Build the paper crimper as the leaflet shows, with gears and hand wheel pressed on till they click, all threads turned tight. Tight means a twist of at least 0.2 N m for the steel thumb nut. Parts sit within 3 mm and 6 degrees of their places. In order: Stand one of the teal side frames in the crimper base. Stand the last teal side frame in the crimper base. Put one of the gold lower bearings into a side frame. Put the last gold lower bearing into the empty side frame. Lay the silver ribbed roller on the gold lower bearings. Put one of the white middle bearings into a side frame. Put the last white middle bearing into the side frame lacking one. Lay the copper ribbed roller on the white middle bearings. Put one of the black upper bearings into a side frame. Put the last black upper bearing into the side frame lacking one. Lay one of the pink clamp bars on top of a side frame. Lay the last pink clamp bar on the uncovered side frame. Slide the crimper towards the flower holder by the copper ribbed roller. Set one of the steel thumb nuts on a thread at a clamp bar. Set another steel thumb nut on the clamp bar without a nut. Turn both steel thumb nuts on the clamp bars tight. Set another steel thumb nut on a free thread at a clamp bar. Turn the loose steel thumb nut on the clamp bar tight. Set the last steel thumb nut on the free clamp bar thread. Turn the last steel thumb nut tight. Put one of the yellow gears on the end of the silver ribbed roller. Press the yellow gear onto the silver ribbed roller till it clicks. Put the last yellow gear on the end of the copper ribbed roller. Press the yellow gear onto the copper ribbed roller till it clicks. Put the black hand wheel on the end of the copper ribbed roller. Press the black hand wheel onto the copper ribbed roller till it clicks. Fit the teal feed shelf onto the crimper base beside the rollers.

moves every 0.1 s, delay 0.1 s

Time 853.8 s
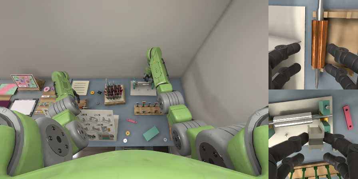C562 R533686371504600498600495496015t519488646i518519649m482524646r482477646e541621295 L382705324500593462499538593040t518528647i518472647m482472646r482528647e422620286 E500562

R517516504502493498500
R508515501501497499500
R503513499
R501507498
hold
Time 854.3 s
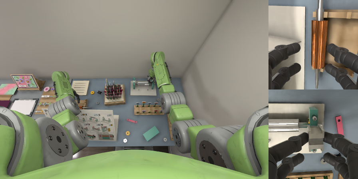C562 R538694372506600500600494502015t519488646i518519649m482524646r482477646e543623295 L382705324500593462500538593040t518528647i518472647m482472646r482528647e422620286 E500562

R501499499
hold
hold
R500500499500500496500
R499501499499500493500
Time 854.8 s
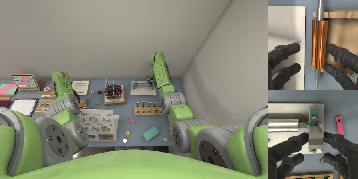C562 R538694372508600500600492502015t519488646i518519649m482524646r482477646e542622296 L382705324500593462500538593040t518528647i518472647m482472646r482528647e422620287 E500562

R499500499
R500499499500500498500 L501499499
hold
hold
hold
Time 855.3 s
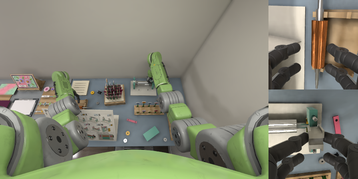C562 R538694372513599499599487502015t519488646i518519649m482524646r482477646e541622296 L382705324500593462500538593040t518528647i518472647m482472646r482528647e422620286 E500562

hold
R500502499
R500504499
R501505498
R501504499500499501500
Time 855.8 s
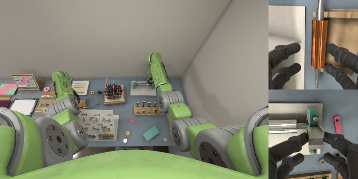C562 R538696372513599499599487502015t519488646i518519649m482524646r482477646e541622297 L382705324500593462500538593040t518528647i518472647m482472646r482528647e422620286 E500562

hold
hold
hold
R501505498501500500500
R501511498503500500500
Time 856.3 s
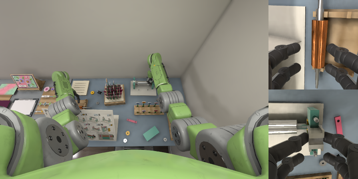C562 R538696372512599499599488503015t519488646i518519649m482524646r482477646e541622297 L382705324500593462500538593040t518528647i518472647m482472646r482528647e422620287 E500562

R501516498
R501516499
R501516499
R501514498
R501510499
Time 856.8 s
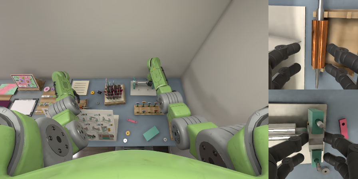C562 R538706372512599501599488503015t519488646i518519649m482524646r482477646e541624297 L382705324500593462500538593040t518528647i518472647m482472646r482528647e422620286 E500562

R501507499
R501503499
hold
hold
Rt499499501i500485495 L499501498501501501500
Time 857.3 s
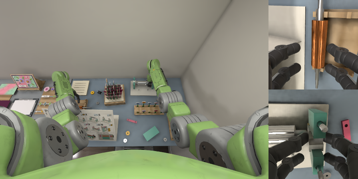C562 R538708372512599502599488503015t519488646i518519649m482524646r482477646e541624297 L382705324500593462500538593040t518528647i518472647m482472646r482528647e422620286 E500562

Rt500499500i500495499 L497504496502501501500
Ri500501500m500501500r500499500 L497505496
R500498498t500501499i500502500m500502500r500498500 L498504497499500499500
R500490499t500500499i500503500m500503500r500497500 L499502499
R501481499t500498500i500502500m500503500r500497500
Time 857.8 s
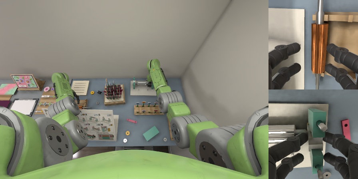C562 R538707372512599502599488503019t519486646i518521649m482525646r482475646e540624297 L380707323500593463500537593040t518528647i518472647m482472646r482528647e421621286 E500562

R501472499t500493500i500505499m500505500r500495500
R502469497500502500500t500492500i500505498m500503500r500497500
R504472495500511500500t500493500i500503498m500501500r500499500 L501498498
R508479491500522501500i500500498m500498500r500502500
R511483488500533503500i500499499m500496500r500504500
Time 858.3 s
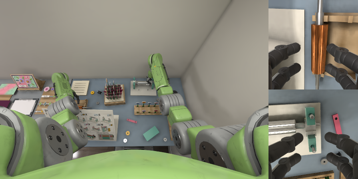C562 R539694371512599501599488492033t519477646i518526647m482529646r482471646e541624294 L380708323500593463500537593040t518528647i518472647m482472646r482528647e421621287 E500562

R514485486499542503500m500495500r500504500
R516489486498547503500i500499500
R515493486498548502500
R515497487499548501500
R514501489499548500500
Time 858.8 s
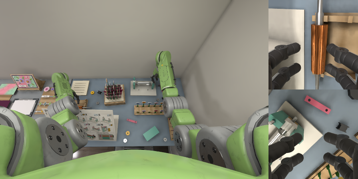C562 R545688364505600493564492424032t519476646i518524647m482524646r482476646e545625291 L380708323500593463500537593040t518528647i518472647m482472646r482528647e421621287 E500562

R514506489500547499500
R514509489500547498500
R513514487501548498500
R514517486503548498500
R514521483504548498500
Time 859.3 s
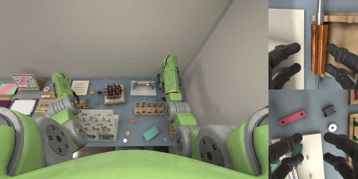C562 R553694358500600493474493404032t519476646i518524647m482524646r482476646e550631284 L380708323500593463500537593040t518528647i518472647m482472646r482528647e421621287 E500562

R514523481504547499500
R513525479505544499500
R513524479505539500500
R511522480505532500500
R509519482504526500500
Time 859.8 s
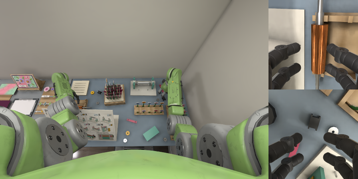C562 R560706348499600502415500447032t519476646i518524647m482524646r482476646e551639270 L380708323500593463500537593040t518528647i518472647m482472646r482528647e420621287 E500562

R506514487502518501500
R504509492501512501500
R502504496501506500500
R501501498
R500499499500500500500
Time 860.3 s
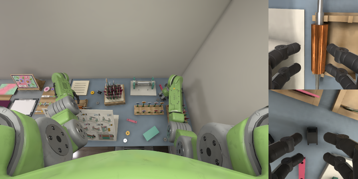C562 R561711345499600505406501465032t519476646i518524647m482524646r482476646e551641265 L380708323500593463500537593040t518528647i518472647m482472646r482528647e421621287 E500562

hold
L500500499
L500505497
L500511496500499501500
L501517496
L501518498
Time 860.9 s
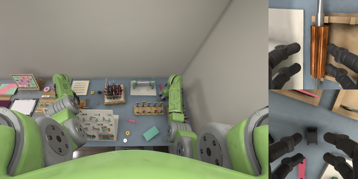C562 R561711345499600505406500465032t519476646i518524647m482524646r482476646e551641265 L380712322500593462499538593040t518528647i518472647m482472646r482528647e420622288 E500562

L501516499
L500511500
L500505499
hold
hold
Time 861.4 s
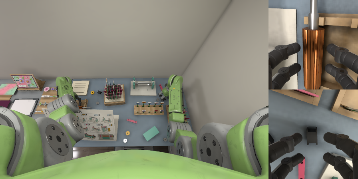C562 R561711344499600505406500465032t519476646i518524647m482524646r482476646e551641265 L380718322500593462499538593040t518528647i518472647m482472646r482528647e419622289 E500562

hold
Lt500497500i500503500m500503500r500497500
Lt500494500i500505500m500505500r500495500
Li500505500r500495500
Lt500494500i500505500m500505500r500495500
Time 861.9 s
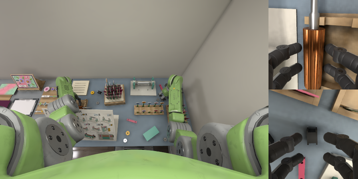C562 R561711345499600505406500465032t519476646i518524647m482524646r482476646e551641265 L380717322500593463499537593031t518523647i518476647m482476646r482524647e419622289 E500562

L501499499t500494500i500505500m500505500r500495500
Lt500494500i500505500m500505500r500495500
Lt500500499i500500499m500499500r500495500
Lt500492497i500510497m500509497r500491497
Lt500485494i500520492m500520492r500482492
Lt500480492i500528488m500528488r500474488
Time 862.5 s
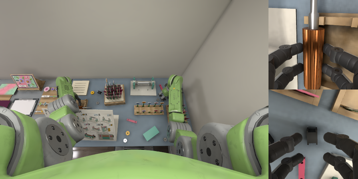C562 R561711345499600505406500465032t519476646i518524647m482524646r482476646e551641265 L380718322500593463499537593025t518520647i518479647m482479646r482520647e419622289 E500562

Lm500526489
Lt500481492
R501500499 Li500526489
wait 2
L501488499
L501478500
L504471500501500500500
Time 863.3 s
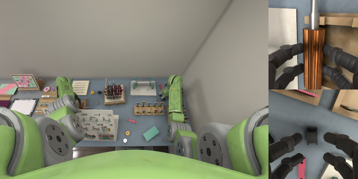C562 R561711344499600505406500465032t519476646i518524647m482524646r482476646e551641265 L380715322500593463499537593023t518519647i518480646m482480646r482519646e420622287 E500562

L510465501503500500500
L521458505505500500500
L530452510507500500500
L537450514508500499500e522488484
L541450518509500499500
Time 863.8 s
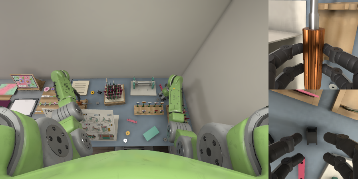C562 R561711345499600505406500465032t519476646i518524647m482524646r482476646e551641265 L390694326499596472499528596023t518519647i518480646m482480646r482519646e430620277 E500562

L544452520509500499500
L546454522509500499500
L548457523510500499500
L549460525510500499500
L551465526510500499500
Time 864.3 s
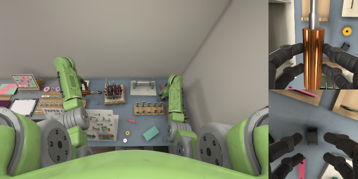C562 R561711345499600505406500465032t519476646i518524647m482524646r482476646e551641265 L410673337499599488500512599023t518519647i518480646m482480646r482519646e438616272 E500562

L553469527511500499500
L556474527511500499500
L557478527510500500500
L559483527510500500500
L560488528510500499500
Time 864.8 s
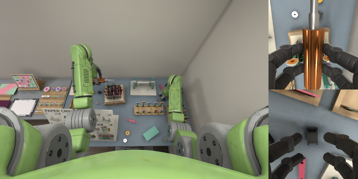C562 R561711345499600505406500465032t519476646i518524647m482524646r482476646e551641265 L441657354499600508500492600023t518519647i518480646m482480646r482519646e448616275 E500562

L561495526510500499500
L562500524509501499500
L562507522509501499500
L562512521509500499500
L561519518508500499500
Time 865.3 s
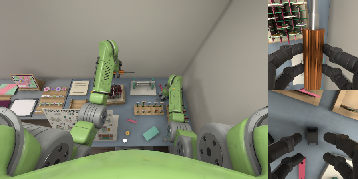C562 R561711345499600505406500465032t519476646i518524647m482524646r482476646e550641265 L474657367499597524501476597023t518519647i518480646m482480646r482519646e458620281 E500562

L560523516507500500500
L558530513507501500500
L555535510507501499500
L550542506506500499500
L544545505506500499500
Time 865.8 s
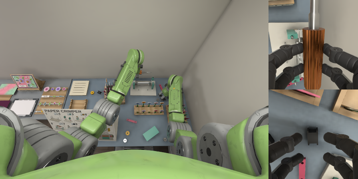C562 R561711344499600505406500465032t519476646i518524647m482524646r482476646e550641265 L501670375499594534501466594023t518519647i518480646m482480646r482519646e468622285 E500562

L534546502505500499500
L523544500504501499500
L512538499503501499500
L503531499
L500523499
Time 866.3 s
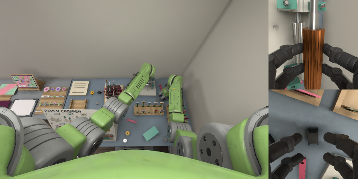C562 R561711344498600505406500465032t519476646i518524647m482524646r482476646e550641265 L518695377499592540501460592023t518519647i518480646m482480646r482519646e476625288 E500562

L498516499
L499507499
hold
hold
hold
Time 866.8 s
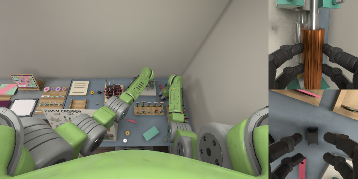C562 R561711344498600505406500465032t519476646i518524647m482524646r482476646e550641265 L518701377500591541501459591023t518519647i518480646m482480646r482519646e477625288 E500562

hold
hold
L498498499
L497498499
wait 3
L498502498
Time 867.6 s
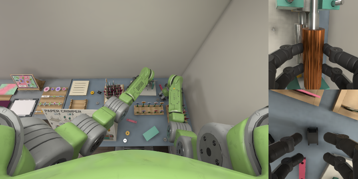C562 R561711344498600505406500465032t519476646i518524647m482524646r482476646e550641265 L517701377500591541501459591023t518519647i518480646m482480646r482519646e477625288 E500562

L498506498
L498507498
L499504499
L499504499
L499504499
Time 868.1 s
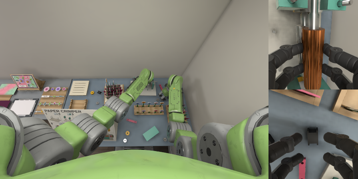C562 R561711344498600505406500465032t519476646i518524647m482524646r482476646e550641265 L517705377500591541501459591023t518519647i518480646m482480646r482519646e477625289 E500562

L499502498
hold
hold
hold
R497504499 L499499499t500485494i500519493m500519493r500480492
R495507498r500501500 Lt500495498i500507498m500507498r500493498
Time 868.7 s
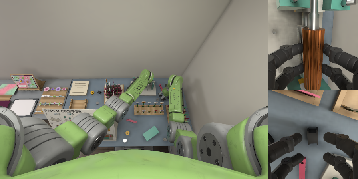C562 R561712345498600505406500465032t519476646i518524647m482524646r482476646e550641265 L517706377500591541501459591023t518519647i518480646m482480646r482519646e477625289 E500562

R495506498 Lt500501500i500499500m500499500r500501500
L499497499t500501500i500499500m500499500r500501500
L499489499t500502500i500499500m500499500r500502500
L499479499t500502500i500499500m500499500r500502500
L498467498t500506500i500496500m500496500r500505500
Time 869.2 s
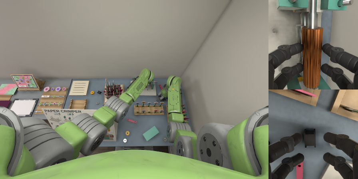C562 R560713344498600505406500465032t519476646i518524647m482524646r482477646e550641265 L517703377500591541501459591029t518521647i518476647m482476647r482521647e477625289 E500562

L494459498499501501500t500507500i500494500m500494500r500506500
L484451496497502503500i500495500m500495500r500505500
L473445495495503504500i500498500m500498500
L461446494493504505500e486486500
L452452494492505506500r500501500e484483502
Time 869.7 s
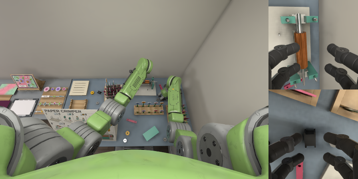C562 R560713344498600505406500465032t519476646i518524647m482524646r482477646e550641265 L509679375498593537506463593041t518529647i518471647m482471647r482528647e472624285 E500562

L445460494492505506500
L440467495491505506500
L436473496491505505500
L434478496491506504500
L432484495490506502500
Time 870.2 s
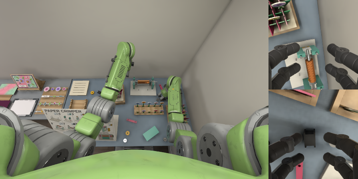C562 R560713344498600505406500465032t519476646i518524647m482524646r482477646e550641265 L480660373493597524518477596041t518529647i518471647m482471647r482528647e463617286 E500562

L431488495490507501500
L430494494490507499500
L430499492490507497500
L432507489491507494500
L437517486491508491500
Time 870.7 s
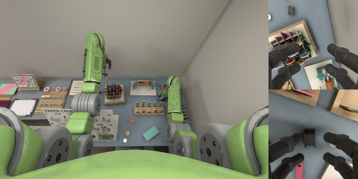C562 R560713344498600505406500465032t519476646i518524647m482524646r482477646e550641265 L440658369500600506531494595041t518529647i518471647m482471647r482528647e446610289 E500562

L447531483492508490500
L460544481493507490500
L475556481495505492500
L486561484496503494500
L494561488498502496500
